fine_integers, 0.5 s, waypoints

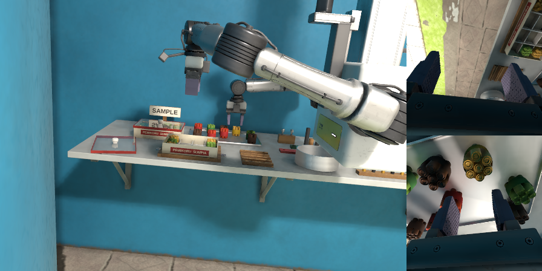R 329 -621 82, -3 0 -100, -100 1 3, 51. L 513 -71 286, 0 0 -100, 0 -100 0, 94. Base. Camera 443 997 407, 2 -97 -24, -100 -4 8
32865,-62106,8155,22008,-22190,-357,5070,51314,-7102,28636,31407,8,6,9400,0,0,0

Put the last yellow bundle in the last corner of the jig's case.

31494,-66157,8059,22110,-22290,-48,5070,51294,-7097,28643,31413,5,1,9400,-10,-3,0
